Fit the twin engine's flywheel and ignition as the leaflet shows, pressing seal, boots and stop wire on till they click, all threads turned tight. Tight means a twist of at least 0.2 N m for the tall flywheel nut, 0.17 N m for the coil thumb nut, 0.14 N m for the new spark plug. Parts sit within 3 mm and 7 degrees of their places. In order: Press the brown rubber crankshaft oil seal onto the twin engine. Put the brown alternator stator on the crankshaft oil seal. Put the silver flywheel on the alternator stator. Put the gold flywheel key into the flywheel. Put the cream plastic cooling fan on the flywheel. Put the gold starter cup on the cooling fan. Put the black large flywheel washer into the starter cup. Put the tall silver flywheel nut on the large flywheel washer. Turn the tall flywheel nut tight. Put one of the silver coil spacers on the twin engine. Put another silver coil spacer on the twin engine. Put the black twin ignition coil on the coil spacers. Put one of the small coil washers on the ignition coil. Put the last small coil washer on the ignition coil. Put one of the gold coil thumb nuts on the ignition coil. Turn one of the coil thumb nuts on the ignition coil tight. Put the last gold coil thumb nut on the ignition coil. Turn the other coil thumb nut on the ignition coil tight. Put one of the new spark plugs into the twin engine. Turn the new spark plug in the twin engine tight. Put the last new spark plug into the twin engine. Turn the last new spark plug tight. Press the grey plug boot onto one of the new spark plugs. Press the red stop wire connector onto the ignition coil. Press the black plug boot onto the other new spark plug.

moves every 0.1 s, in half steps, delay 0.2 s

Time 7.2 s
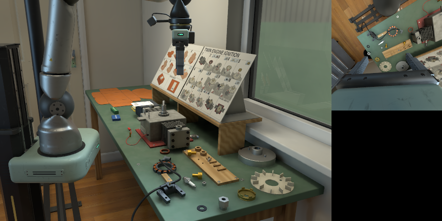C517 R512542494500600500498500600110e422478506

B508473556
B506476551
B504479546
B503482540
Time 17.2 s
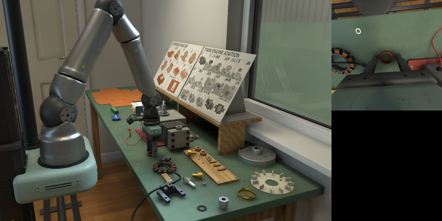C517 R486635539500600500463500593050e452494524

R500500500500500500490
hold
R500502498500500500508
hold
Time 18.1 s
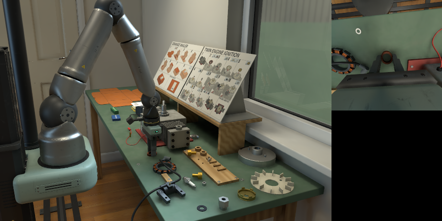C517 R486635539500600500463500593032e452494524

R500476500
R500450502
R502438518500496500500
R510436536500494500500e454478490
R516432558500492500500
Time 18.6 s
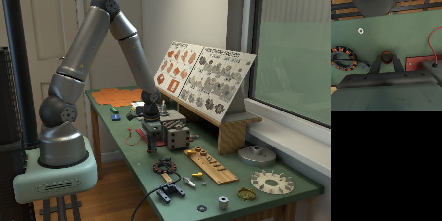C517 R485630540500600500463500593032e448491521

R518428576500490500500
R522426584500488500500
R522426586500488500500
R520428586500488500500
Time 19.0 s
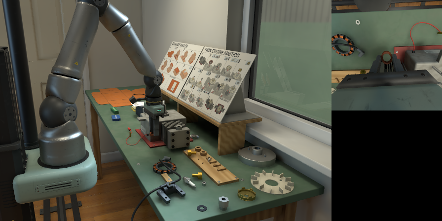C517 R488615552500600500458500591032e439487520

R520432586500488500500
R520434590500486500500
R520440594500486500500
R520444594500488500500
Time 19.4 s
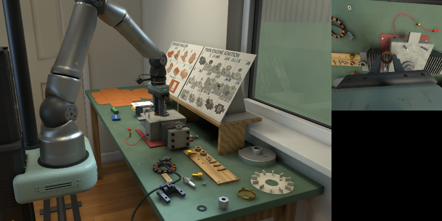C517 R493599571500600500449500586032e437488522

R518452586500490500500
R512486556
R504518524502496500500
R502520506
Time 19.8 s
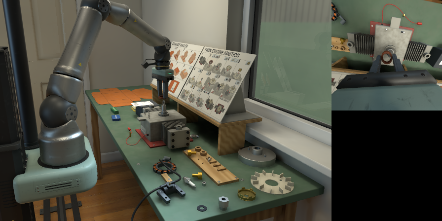C517 R497586591500600499442501581032e440492530

R500508500500500500500
hold
hold
hold
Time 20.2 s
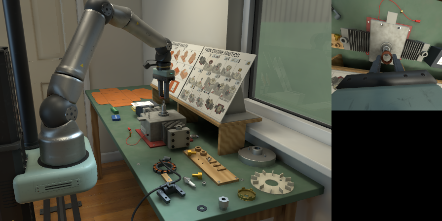C517 R497589594500600500440500580032e441495533

R500502498
R500506498
R502522498
R500540500
R500548500502500500500
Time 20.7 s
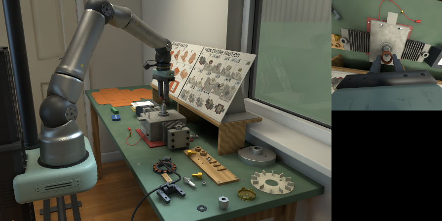C517 R497590594500600500440500580032e441495533

R500548500
R500546500
R500540502
R500532500
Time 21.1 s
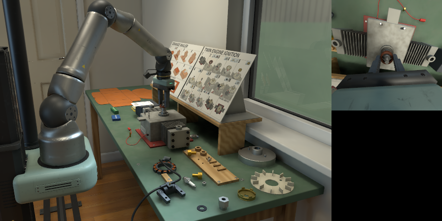C517 R498600593500600500440500580036e443497535

R500524498
R500518500
R500512500
hold
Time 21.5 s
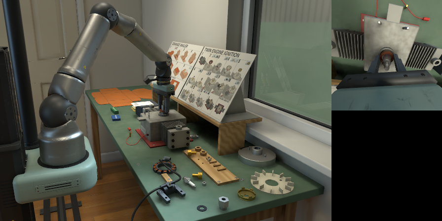C517 R498606594500600501440500580039e445499537

R500508500500500500490
R500500500
hold
hold
hold
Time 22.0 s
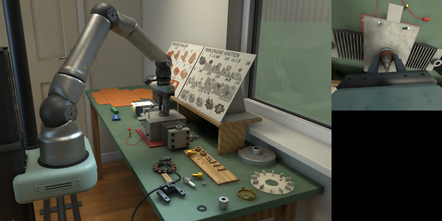C517 R498606594500600501440500580040e445499537

R500500500500500500510
hold
hold
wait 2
R500494502
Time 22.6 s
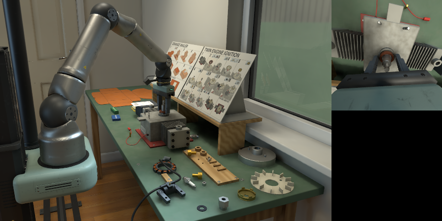C517 R497606594500600501440500580050e445499537

R500490502498500500500
R500490500
hold
R500500500
hold
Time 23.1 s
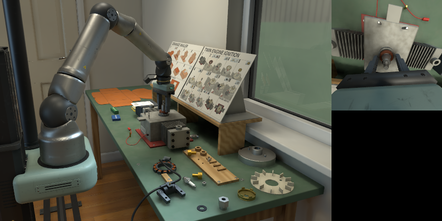C517 R497605594500600500440500580050e444499537

R500500500500500500481
hold
hold
R496502504
hold
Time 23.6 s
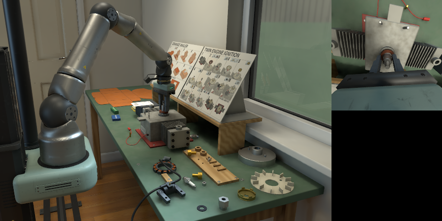C517 R498604593500600500440500580031e444499537

R500502500
R498504498
R498508498
R500510500
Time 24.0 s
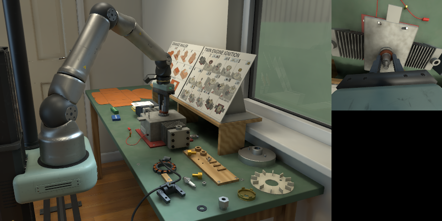C517 R497605594500600500440500580031e444499537

R502512500
R500516500
R500514500
R500518500
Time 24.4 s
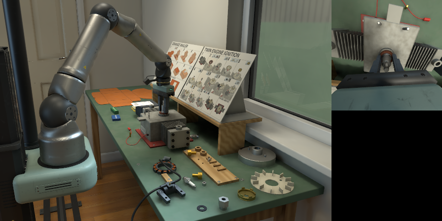C517 R497606594500600500440500580031e445499538

R500524500
R500528500
R502502502
hold
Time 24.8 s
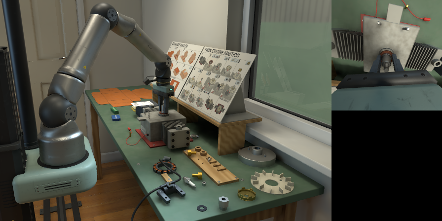C517 R497606594500600500440500580031e445499538

R500502500
hold
hold
hold
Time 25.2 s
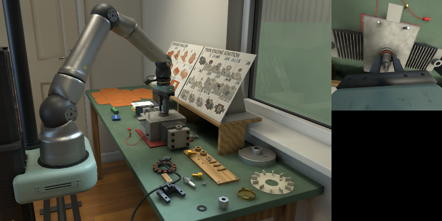C517 R498606594500600500440500580031e445500538

R498476498500500500504
R496452498
R492444494500502500500
R486456482498504500500
R476482454500510500500
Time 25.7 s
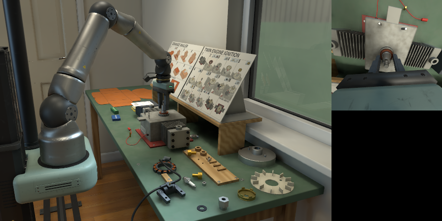C517 R497601594501600500440500580035e443497536

R468510424500518500500
R484526402500520500500
R504530392500520500500
R514532388500522502500
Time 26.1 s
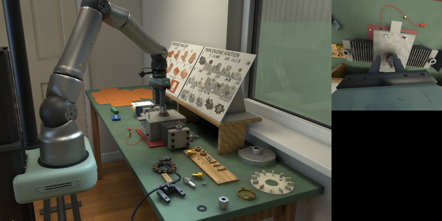C517 R492597584500600500447500585035e439491528

R514530390498522502500
R514530388498522500500
R512532388500520500500
R512532388500520500500
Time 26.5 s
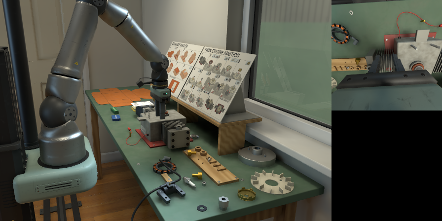C517 R494604559500600500462500592035e439487518

R514530388500520500500
R514530388500522500500
R514530388498522500500
R512530390498520500500
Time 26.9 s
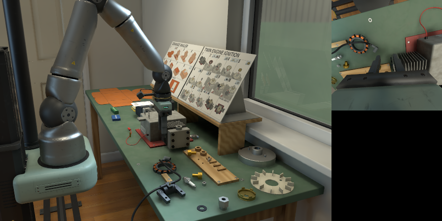C517 R497611535500600500477500597035e441485511

R512532400500518500500e532508486
R508538434500512500500
R504540472498506500500
R500526494
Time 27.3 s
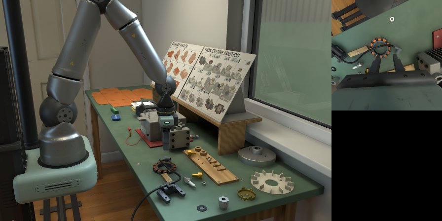C517 R500618511500600500492500600035e448486506

R500510500
hold
R500500500
R500498500500500500464
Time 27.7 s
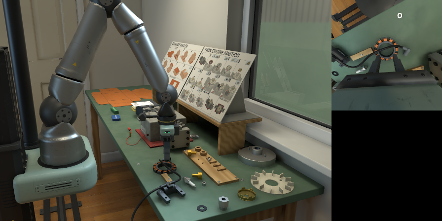C517 R501623507500600500495500600035e453488507

hold
R500500500
hold
hold
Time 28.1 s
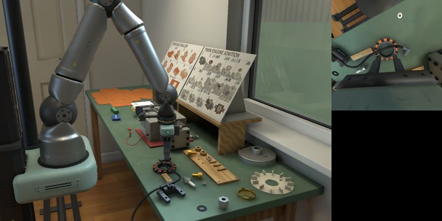C517 R501623507500600500495500600035e453488507

hold
hold
hold
R500504500
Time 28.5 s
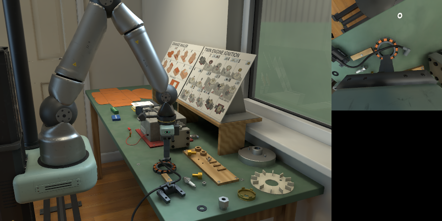C517 R501623507500600500495500600000e453488507

R500520500
R500536500
R500544500
R500544500
R506534500
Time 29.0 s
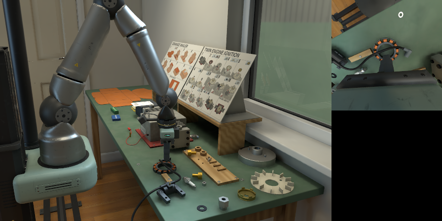C517 R501628507500600500495500600000e456490508

R512520500
R522508500
R530502502
R536498502
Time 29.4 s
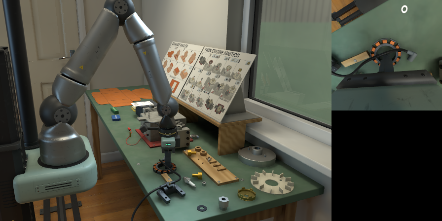C517 R502635507500600500495500600000e463494510

R538498502
R540500502
R538500502
R528498500
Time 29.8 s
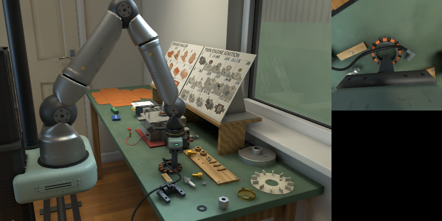C517 R509635508500600500495500600000e466497510

R514494500
R502478500
R496462500
R488458500
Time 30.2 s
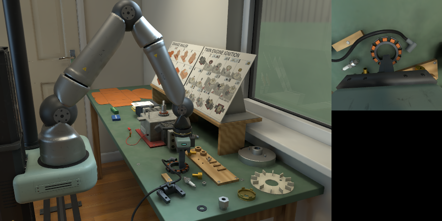C517 R515635508499600500495500600000e469498511

R484462500
R486476500
hold
hold
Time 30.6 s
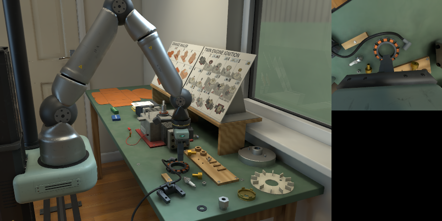C517 R513626508500600500495500600000e461493509

hold
R500500500500500500540
R500500500500500500540
R500500500500500500540
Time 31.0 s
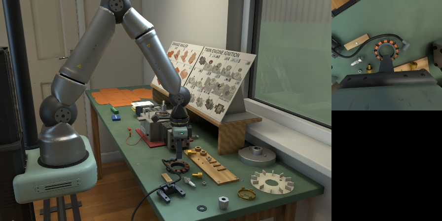C517 R512625508500600500495500600000e460492509

R500500500500500500540
R500500500500500500540
R500500500500500500526
hold
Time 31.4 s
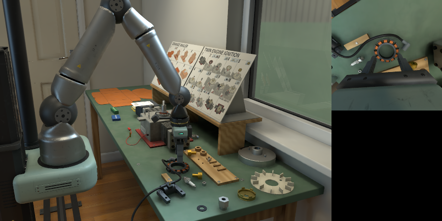C517 R512625508500600500495500600076e460492509

hold
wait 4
R500500500500504500500
R498504500500526500500
R496508500500548500500
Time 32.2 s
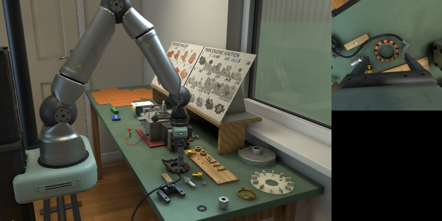C517 R512625508500600500495500600102e460492509

R494510500500558500500
R494514500500558500500
R496526500500542500500
R498538500500522500500
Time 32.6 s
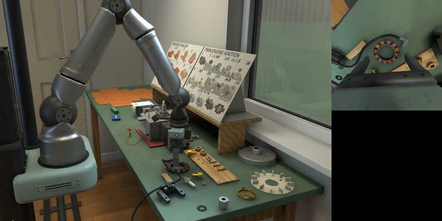C517 R512627508500600500525500597102e460493512

R500538500
R500530500
R500516500
hold
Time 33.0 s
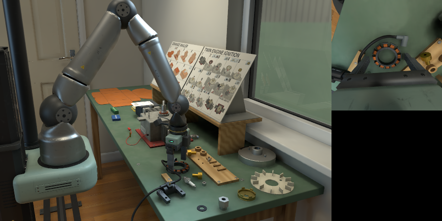C517 R511634508500600500545500589102e465497515

hold
R500500500500500500473
hold
hold
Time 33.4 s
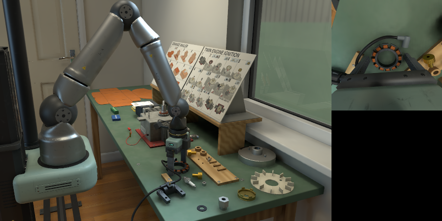C517 R511636508500600500545500590102e466498515

hold
hold
hold
R500474500
R500448504
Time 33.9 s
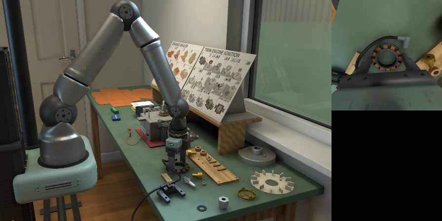C517 R511636508500600500545500589087e467499515

R496436522500498500500
R494434544500496500500
R488432570500492500500
R484430588500490500500e434476520
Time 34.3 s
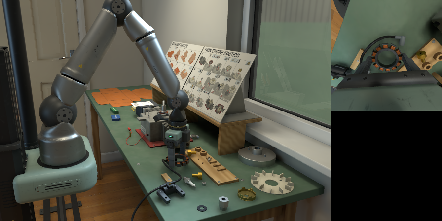C517 R511627510500600500544500590087e459494515

R486432596500488500500
R486432596500488500500
R484434596500488500500
R484438598500488500500
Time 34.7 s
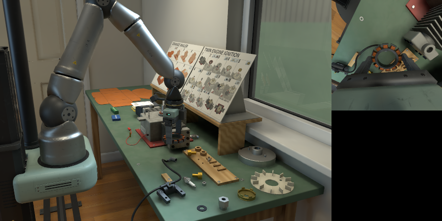C517 R508612528500600500537500593087e445488518

R484446602500490500500
R486454608500490500500
R484462610500488500500
R484466612502488500500
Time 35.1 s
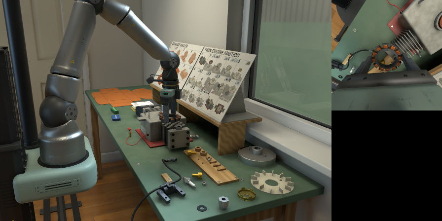C517 R504598549500600499530500596087e437486519

R484466612502490500500
R486468610500490500500
R486478604500490500500
R488494592502490500500e500532550
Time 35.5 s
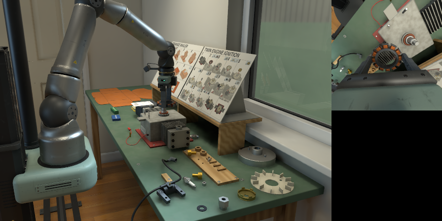C517 R500590574500600500522500598087e435489527

R492538558
R498578524
R500580504
R500560498500500500500
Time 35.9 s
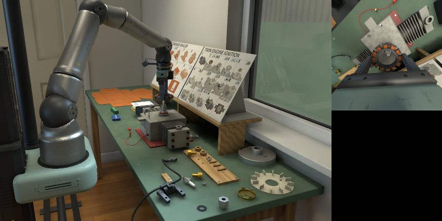C517 R497591593500600500515500599087e436496538

R500530498
hold
hold
R500498500
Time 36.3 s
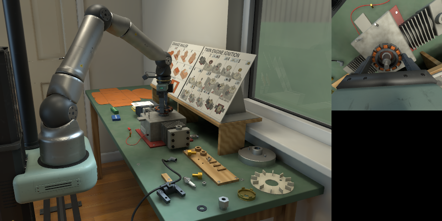C517 R497604594500600500515500599087e438500542

hold
R500500500
R500500500500498500500
R500504498
R500508498
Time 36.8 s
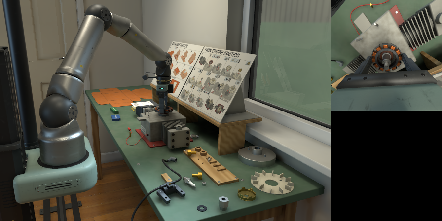C517 R497605594500600500515500599087e438500542

R500510500
R500508500
R500508500
R500510500
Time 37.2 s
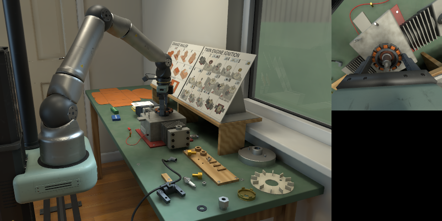C517 R497606593500600500514500599087e439501543

R500512500
R500510500
R500508500
hold
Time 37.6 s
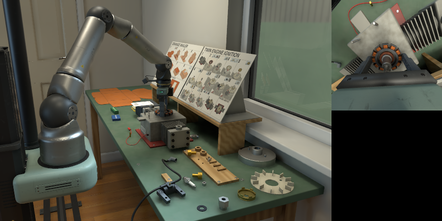C517 R497609593500600500514500599087e439502544

hold
R500498500
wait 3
R500500500500500500510
R500500500500500500508
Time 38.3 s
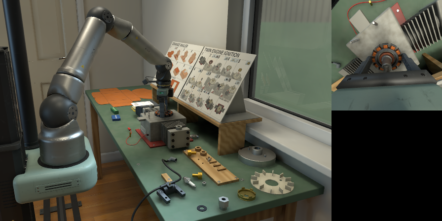C517 R497610593500600500514500599087e439502544

hold
hold
R500496500
R500476500
R506460492
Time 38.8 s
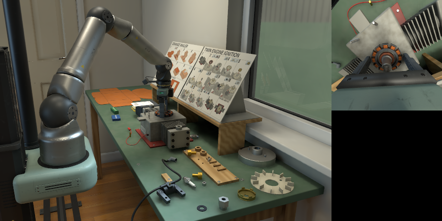C517 R497609593500600500514500599095e439502544

R526464466500494498500
R548476440500488496500
R564484422502484496500
R570488412500482496500
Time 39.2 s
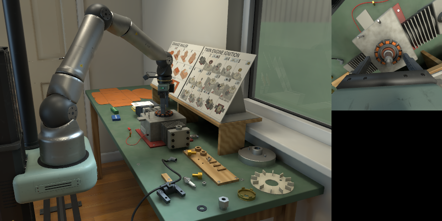C517 R500603590500600500512500599095e439499540

R572490410500482494500
R572490410500482494500
R572490410500482496500
R572490410500482496500
